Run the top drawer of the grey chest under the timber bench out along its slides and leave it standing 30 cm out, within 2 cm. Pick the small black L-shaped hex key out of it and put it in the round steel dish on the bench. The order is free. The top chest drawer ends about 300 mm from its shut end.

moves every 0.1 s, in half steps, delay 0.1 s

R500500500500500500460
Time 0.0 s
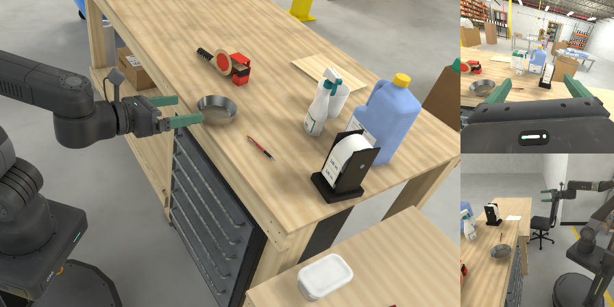C542 R496620417587507549549472417110e360579403

R503510507497498501460
R508524518493496503460
R514546536486492504500
R516570551479488504500
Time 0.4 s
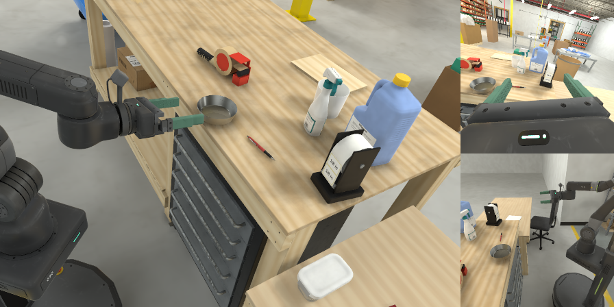C542 R497624420586510551551470420102e361578402

R516582563475484506460
R514586566473484507460
R507586567469486505478
R500586567467486504500
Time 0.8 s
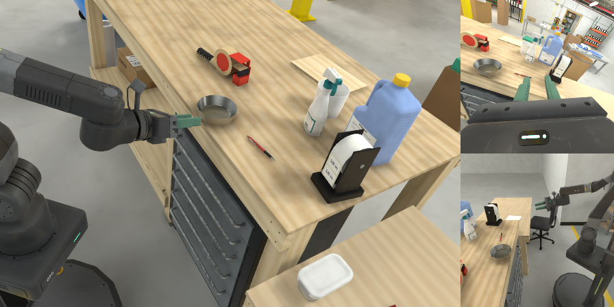C542 R500642434579523556561458432029e374575396

R493586566467484504500
R492584565468484502500
R490582564467486501500
R489582561467486501500
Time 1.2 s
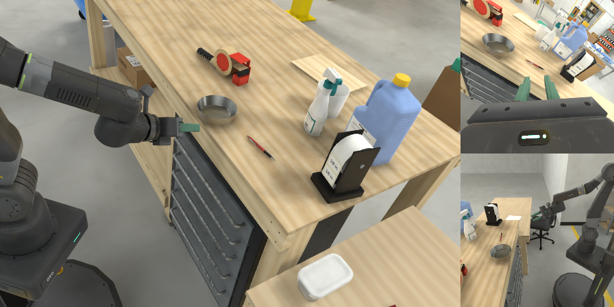C542 R499660448572539557568445452029e388573395

R490582559467486501500
R492584556466488503500
R492586556467488501500
R493586554467488501500
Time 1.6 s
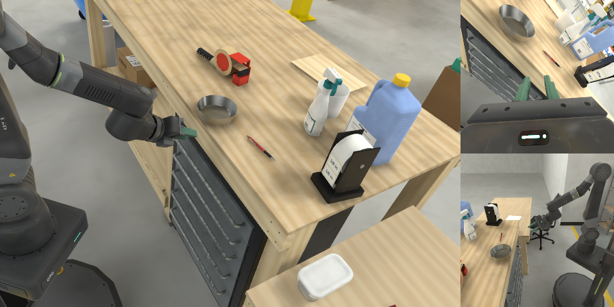C542 R497678461567554552572436474029e403573401

R496590549467488501500
R496590549466488498500
R499594546466488498500
R502596543469488498500
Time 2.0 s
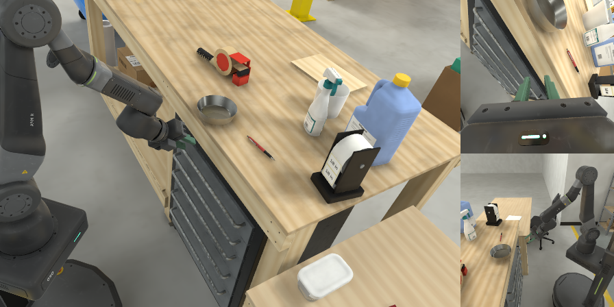C542 R497698472563566542573432498029e419577415

R504596540469490498500
R505596538470490496500
R508596537470490496500
R509596536473490495500
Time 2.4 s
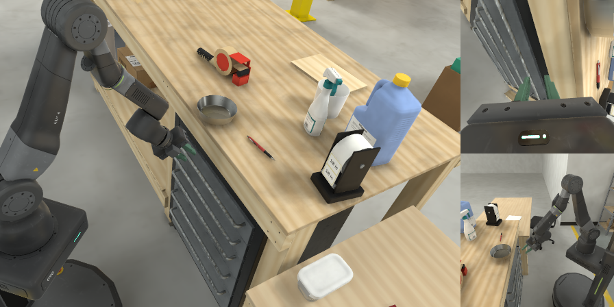C542 R498719481561573531571432520029e434588435

R511590532475492495500
R511582528477492496500
R508564521481494496500
R506542513489496496500
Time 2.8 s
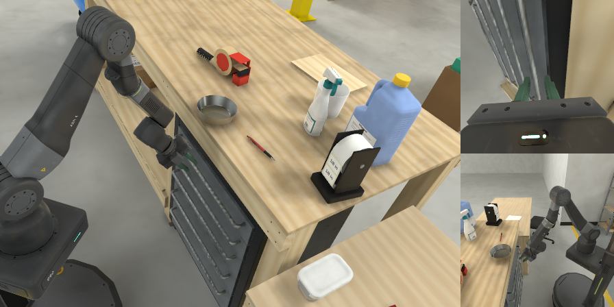C542 R501738488562576520567435537029e444602453

R503520507495498497500
hold
R500498500
R498498499
hold
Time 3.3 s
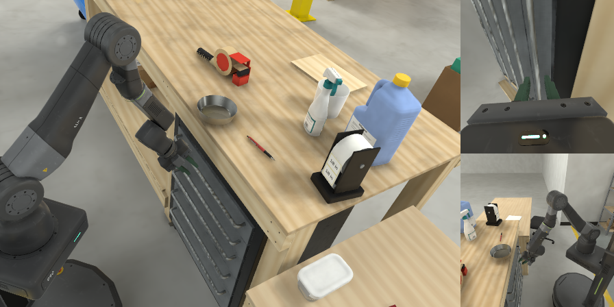C542 R502742490563575518565436540029e446608458

R504506500
R516518505
R528532507
R537544508
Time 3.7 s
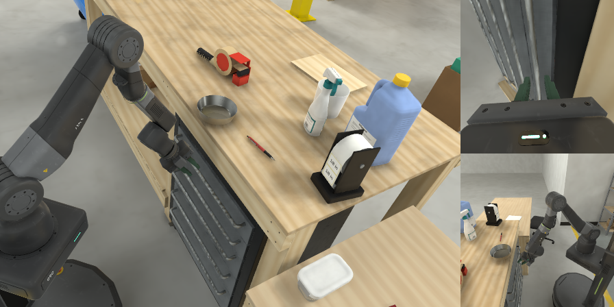C542 R504745491563575518565436540029e447610459

R537544508
R531536507
R522526506
R516518505
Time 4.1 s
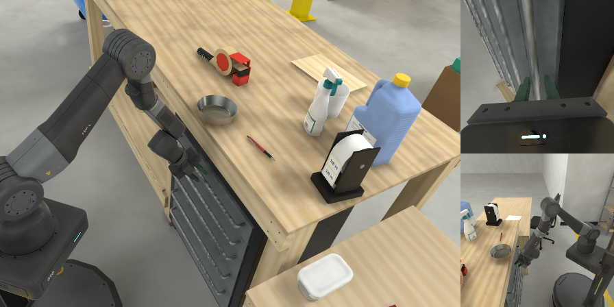C542 R512754493563575518565436540029e454619462

R508510502
R503502499
hold
R498498499500500500471
hold
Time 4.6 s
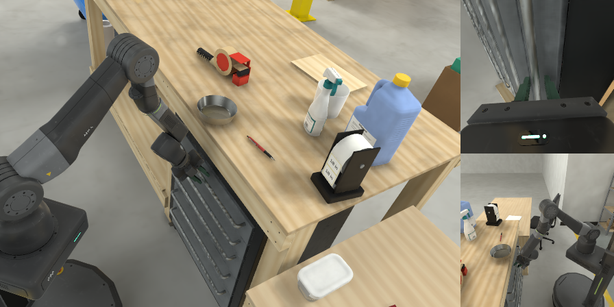C542 R513756493563575518565436540029e456622463

hold
hold
hold
hold
R490496494
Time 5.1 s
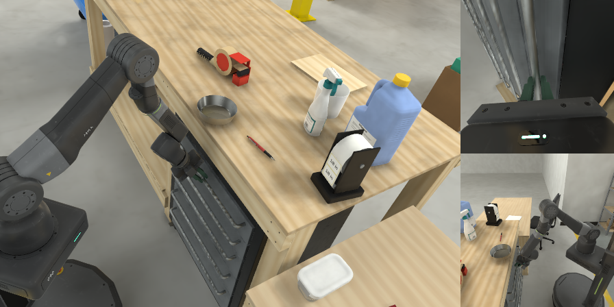C542 R513757493563576518566436540014e456622463

R476496486
R449498468
R427498454
R413498446
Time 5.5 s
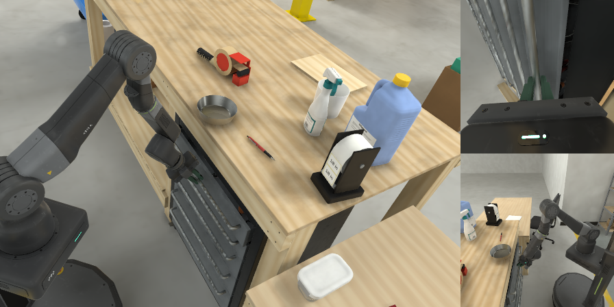C542 R507757490563575519565436540014e454620464

R408498443
R406498442
R406498442
R408498443
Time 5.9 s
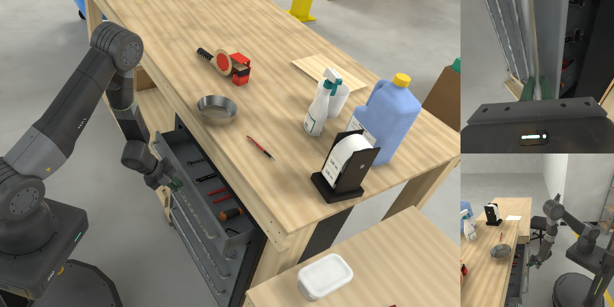C542 R489757478563575519565435540014e445618470

R408498443
R408498443
R408498443
R410498444
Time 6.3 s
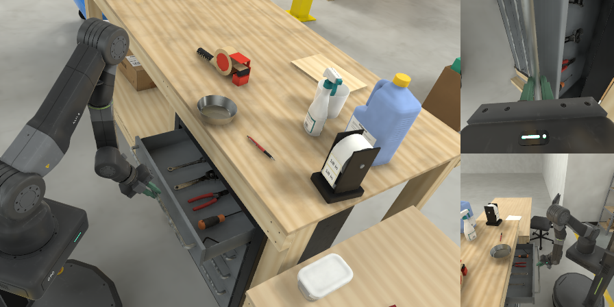C542 R470757467563575519565435540014e434620477

R413498446
R425498453
R439498462
R457498474
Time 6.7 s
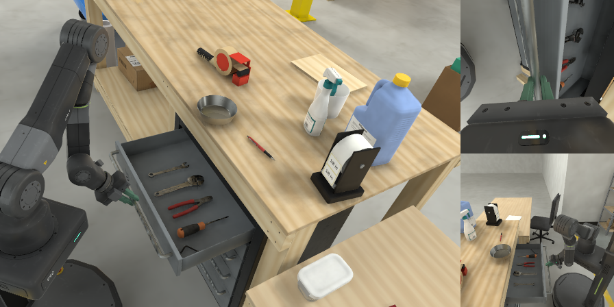C542 R454757457563575519565435540014e419628488

R472498484
R486498492
hold
hold
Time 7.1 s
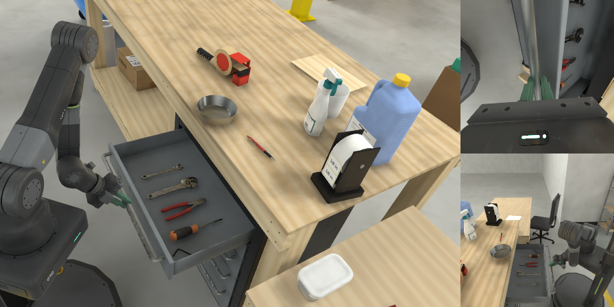C542 R450757454563575518565435540014e411632492

R497498498500500500515
hold
hold
hold
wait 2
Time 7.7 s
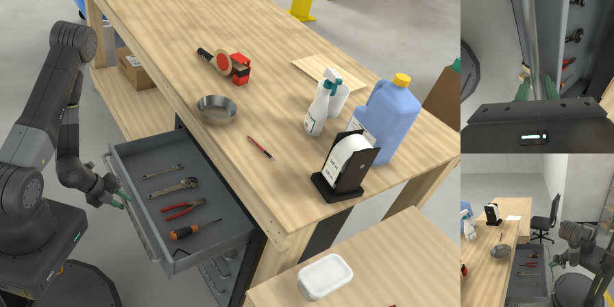C542 R449756454563575518565435540029e410632492

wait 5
R500498496
hold
hold
R501500498
R498498499
R489486496
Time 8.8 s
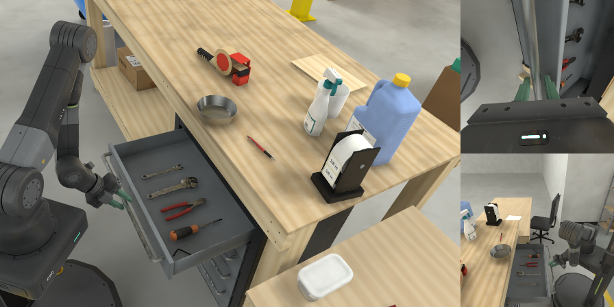C542 R449756454563575518565436540029e410632492

R480470490502502501500
R484458484504512505500
R493452480508524507500
R507456481510532506500
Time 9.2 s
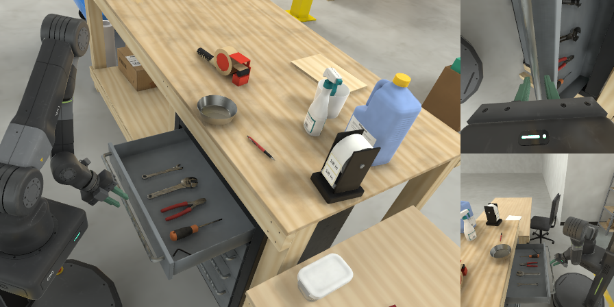C542 R446751452563576517567436536029e406624488

R515464483512532507500
R521472484514532508500
R524474484514534508500
R527478486513534505500
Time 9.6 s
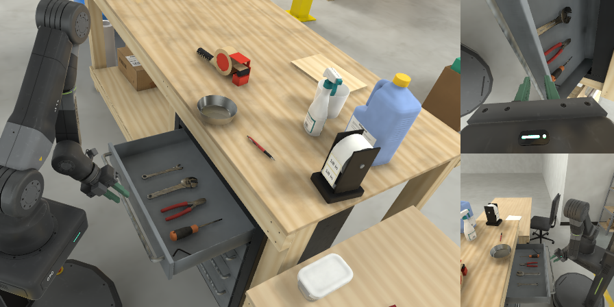C542 R449743449562578509577437514029e413608474

R528480484513532505500
R529484482513532505500
R533486480513534505500
R533490480513534505500
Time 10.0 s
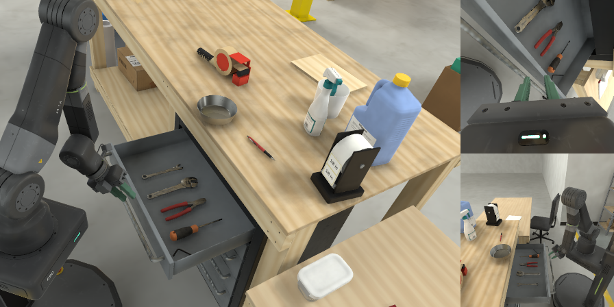C542 R455738446560580502580441488029e422598461

R534492478513534505500
R532494477510532506500
R533494475510532506500
R534496474511534504500
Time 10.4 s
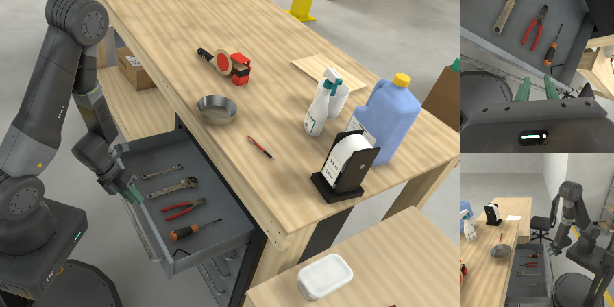C542 R462737441556583494576446463029e430593449

R534498474514534504500
R535500476514534504500
R534500474511534504500
R534500474511534504500
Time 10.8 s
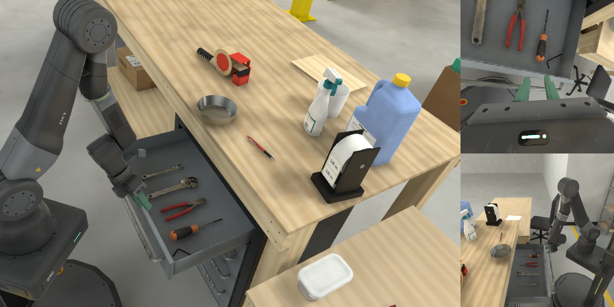C542 R469736436551585489565454440029e438591440

R534502474512532503500
R536504475512532503500
R536506475512534503500
R535506476513534501500
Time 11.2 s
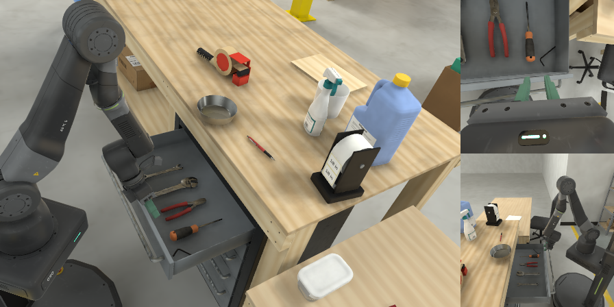C542 R477737431545588484549461422029e444591431

R535506476513534501500
R536508479513534501500
R536510479513532501500
R535514481514532504500
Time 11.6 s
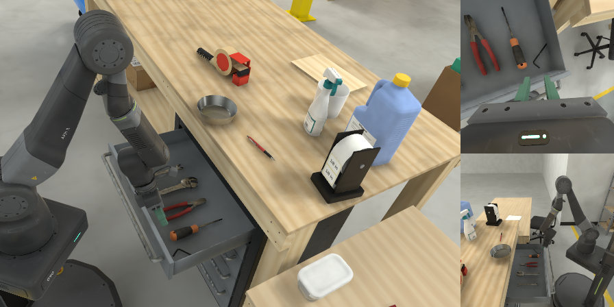C542 R485739426540590482527470408029e451593424

R535516484514532504500
R534518485515534502500
R533520487513534501500
R534522490513532501500
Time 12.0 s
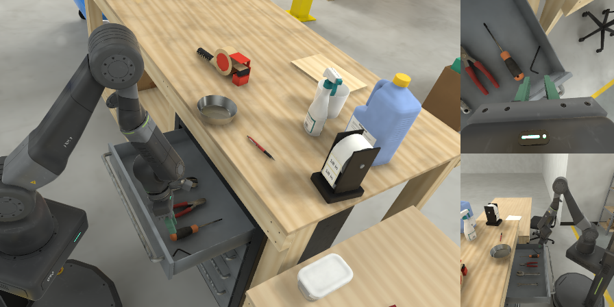C542 R493742423533593483504481402029e458596418

R533522492515532502500
R533524492515532502500
R532526493515532502500
R531526495513530501500
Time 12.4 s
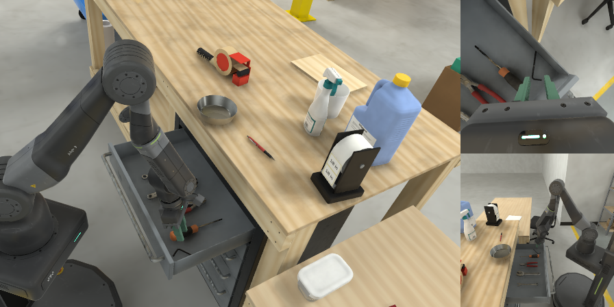C542 R501748421527595485479491403029e466601413

R527524497513526501500
R518518497509520501500
R511510497505512499500
R503502499503506499500
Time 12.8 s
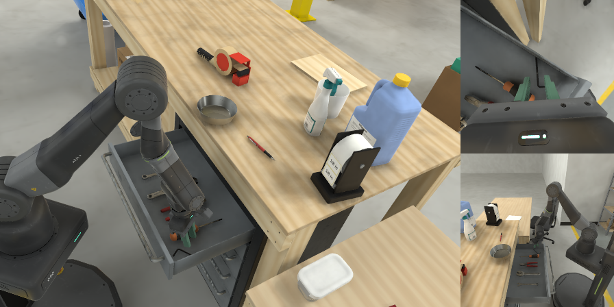C542 R507753420524596488461499408029e472607409

hold
R498498499
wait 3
R497498501
R495498501
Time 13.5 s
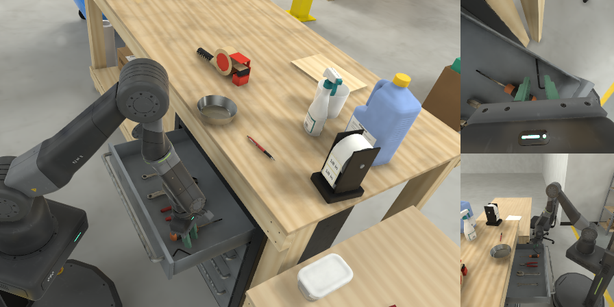C542 R507753420523597489458500409029e473607409

hold
hold
hold
R501514498500500500496
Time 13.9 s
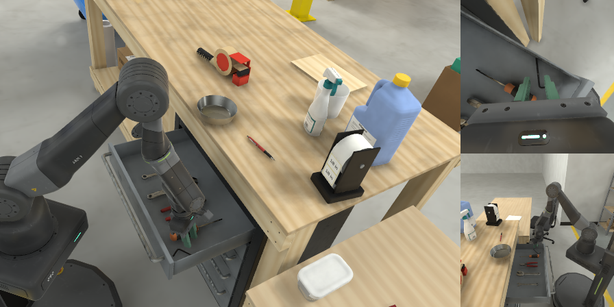C542 R507753420524597489458500409029e473607409

R502534497
R503552495500498500500
R506560494
R506554494
